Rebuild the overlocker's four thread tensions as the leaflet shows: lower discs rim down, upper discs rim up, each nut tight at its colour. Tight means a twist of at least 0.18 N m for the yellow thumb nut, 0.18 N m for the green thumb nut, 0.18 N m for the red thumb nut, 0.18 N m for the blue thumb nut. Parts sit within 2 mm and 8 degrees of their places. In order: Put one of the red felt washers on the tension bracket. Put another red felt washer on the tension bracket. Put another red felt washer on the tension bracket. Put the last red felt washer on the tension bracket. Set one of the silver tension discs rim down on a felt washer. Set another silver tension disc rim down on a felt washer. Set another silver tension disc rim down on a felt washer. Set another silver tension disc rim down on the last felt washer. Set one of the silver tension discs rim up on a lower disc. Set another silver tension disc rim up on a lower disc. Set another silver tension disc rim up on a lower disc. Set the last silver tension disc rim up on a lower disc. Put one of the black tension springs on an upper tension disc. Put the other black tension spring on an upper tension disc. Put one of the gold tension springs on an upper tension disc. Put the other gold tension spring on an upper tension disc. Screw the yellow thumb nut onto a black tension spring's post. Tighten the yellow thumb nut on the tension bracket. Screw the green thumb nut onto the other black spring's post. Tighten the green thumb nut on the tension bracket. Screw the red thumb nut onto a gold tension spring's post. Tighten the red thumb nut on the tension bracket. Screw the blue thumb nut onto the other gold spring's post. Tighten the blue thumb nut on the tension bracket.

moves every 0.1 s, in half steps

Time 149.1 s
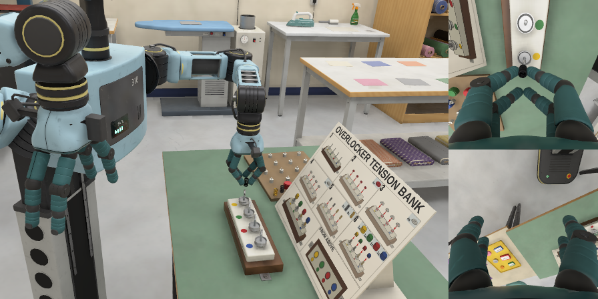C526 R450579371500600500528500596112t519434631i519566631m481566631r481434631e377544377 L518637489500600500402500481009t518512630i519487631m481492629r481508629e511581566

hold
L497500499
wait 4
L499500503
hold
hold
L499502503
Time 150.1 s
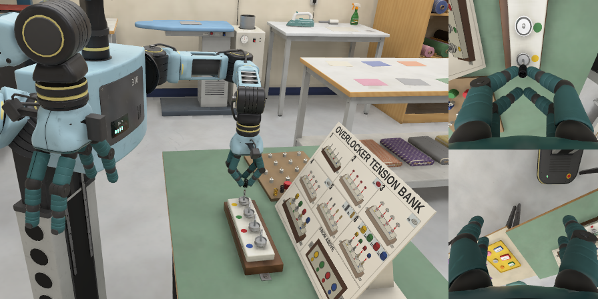C526 R450579371500600500528500596112t519434631i519566631m481566631r481434631e377544377 L518637489500600500402500482009t518512630i519487631m481492629r481508629e512581565

L499506503t500498500i500506498
L497508504
L496510502
L498510501
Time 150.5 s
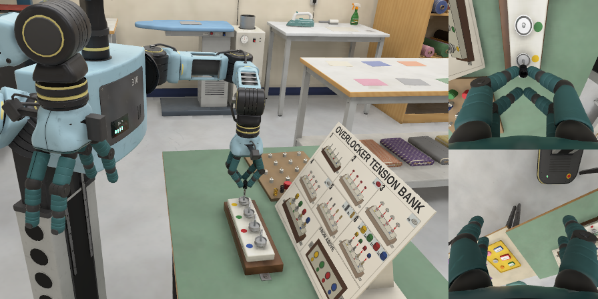C526 R450579371500600500528500596112t519434631i519566631m481566631r481434631e377544377 L518638489500600500402500482009t518512631i519488631m481492629r481508629e512582565

L498510501
L499512503
L499516503
L499522503
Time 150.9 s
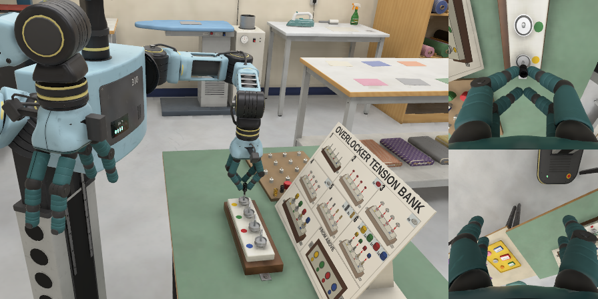C526 R450579371500600500528500596112t519434631i519566631m481566631r481434631e377544377 L518640489500600500402499482009t518512631i519488631m481492629r481508629e512582565

L499526503
L496528502
L496528502
L498522501499502498500
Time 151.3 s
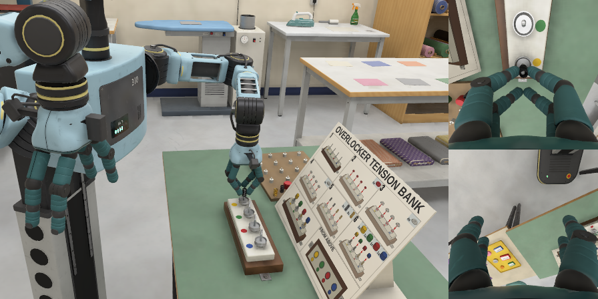C526 R450579371500600500528500596112t519434631i519566631m481566631r481434631e377544377 L518645489499600500402499482009t518512631i519488631m481492629r481508629e511584565

L498516501i500503499
L499510503t500499500i500501500
Lt500501500i500499500m500499500r500501500
Lt500504500i500497500m500496500r500504500
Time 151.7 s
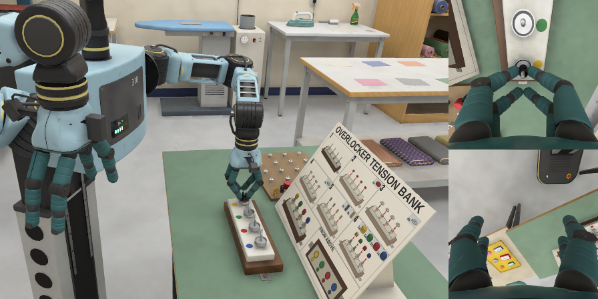C526 R450579371500600500528500596112t519434631i519566631m481566631r481434631e377544377 L518647489500600500402500482010t518513632i519487631m481492629r481508629e511585565

Lt500506499i500495499m500494500r500506500
Lt500506500i500494500m500492501r500508501
Li500496500m500493501r500507501
Lt500501500m500494501r500505501
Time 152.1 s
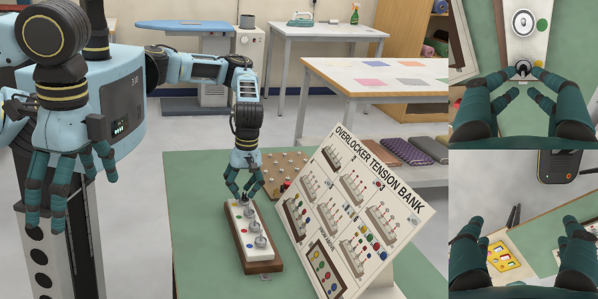C526 R450579371500600500528500596112t519434631i519566631m481566631r481434631e377544377 L518647489500600500402500482021t518519631i519482631m481485630r481515630e511585565

Lm500496501r500504501
hold
hold
L498484501500498500500
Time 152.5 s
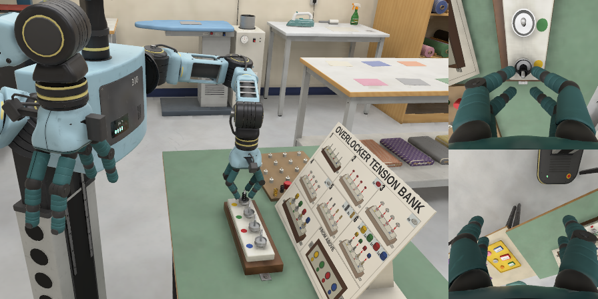C526 R450579371500600500528500596112t519434631i519566631m481566631r481434631e377544377 L518647489500600500402500482022t518519631i519481631m481481631r481519631e511585565

L500472504
L507460514500492500500
L516460528500484500500
L523470540500474500500
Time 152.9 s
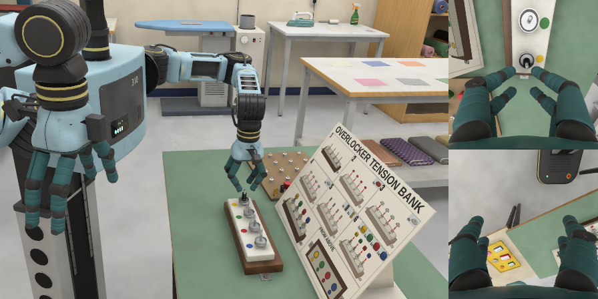C526 R450579371500600500528500596112t519434631i519566631m481566631r481434631e377544377 L519642491500600499403500477022t518519631i519481631m481481631r481519631e511583567

L529484548500464500500e481486535
L532500553500458500500e479488539
L533510555500454500500e478492537
L532518553500452500500e477502535
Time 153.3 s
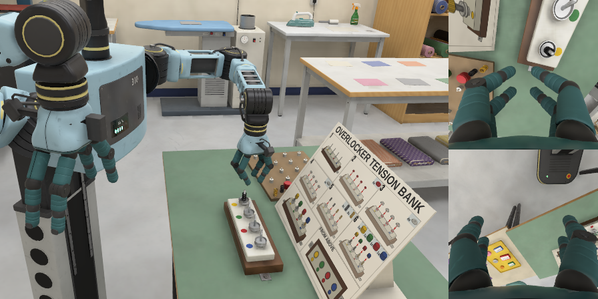C526 R450579371500600500528500596112t519434631i519566631m481566631r481434631e377544377 L524641499500600499410500456022t518519631i519481631m481481631r481519631e507581573

L531518552502452499500
L530520550502452499500
L529522548502452499500
L529522548500450500500
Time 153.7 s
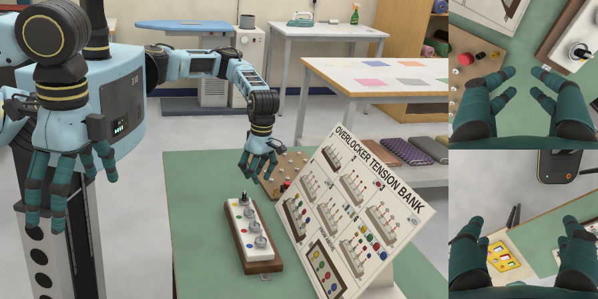C526 R450579371500600500528500596112t519434631i519566631m481566631r481434631e377544377 L529644506500600500423500437022t518519631i519481631m481481631r481519631e504582578

L531520547500450500500
L533522551500450500500
L536522552500452500500
L536524554500454500500
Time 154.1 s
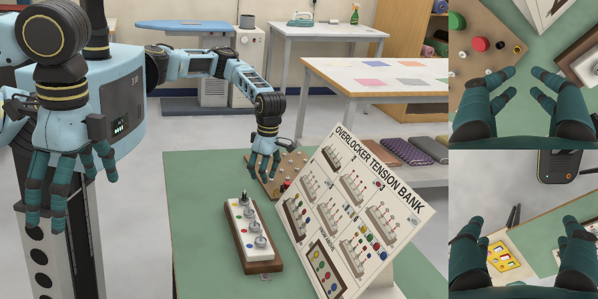C526 R450579371500600500528500596112t519434631i519566631m481566631r481434631e377544377 L535648514500600500445500416022t518519631i519481631m481481631r481519631e501583582

L536524552502458499500
L529522544502466499500
L522518532501478497500
L511512519499488498500
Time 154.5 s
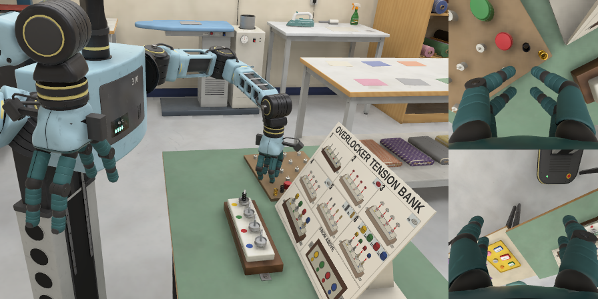C526 R451579371500600500528500596112t519434631i519566631m481566631r481434631e377544377 L539652521500600500460500408022t518519631i519481631m481481631r481519631e498583584

hold
hold
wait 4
L499498498
hold
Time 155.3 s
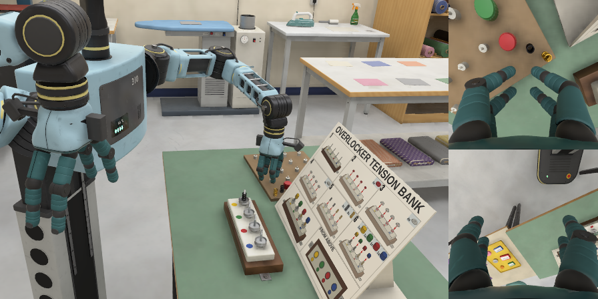C526 R450579371500600500528500596112t519434631i519566631m481566631r481434631e377544377 L540652522500600500462500408022t518519631i519481631m481481631r481519631e498584584

hold
hold
hold
L502494499501482502500
L505490497502458504500
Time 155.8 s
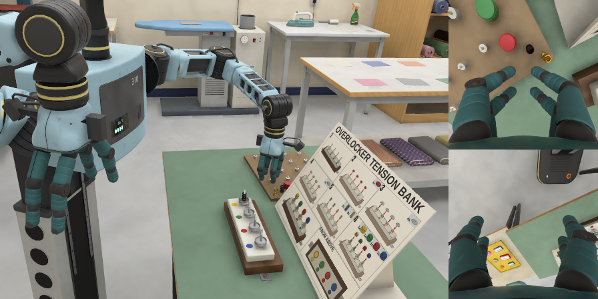C526 R450579371500600500528500596112t519434631i519566631m481566631r481434631e377544377 L540652521500600500466500406022t518519631i519481631m481481631r481519631e498584584

L513488494502420508500
L519492489502386513500e520502477
L526496481498364514500e523500474
L529496477496354515500
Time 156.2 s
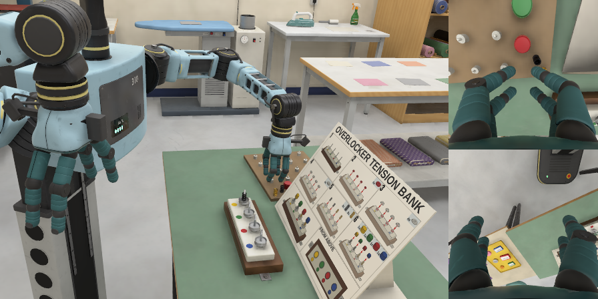C526 R451579371500600500528500596112t519434631i519566631m481566631r481434631e377544377 L543651519494600498524500403022t518519631i519481631m481481631r481519631e501584581

L529498473493350514500
L528496471491348513500
L523498469487348510500
L519500471486350507500
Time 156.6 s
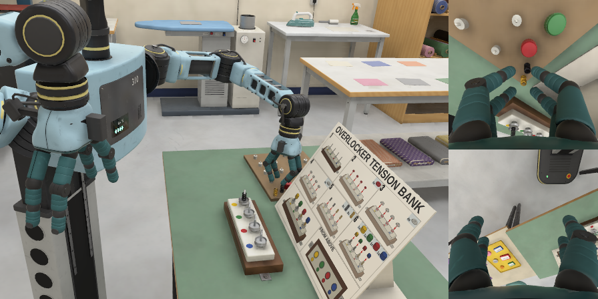C526 R451579371500600500528500596112t519434631i519566631m481566631r481434631e377544377 L548651514493599487588500452022t518519631i519481631m481481631r481519631e503585579

L514502473486370504500
L510504480490394502500
L505504487492432502500
hold
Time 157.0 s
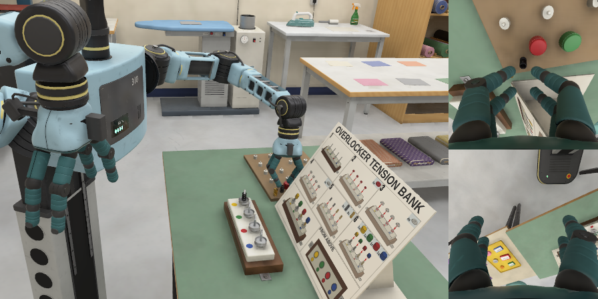C526 R450579371500600500528500596112t519434631i519566631m481566631r481434631e377544377 L550651511501598480600500505022t518519631i519481631m481481631r481519631e501586580

hold
hold
hold
hold
L498510501
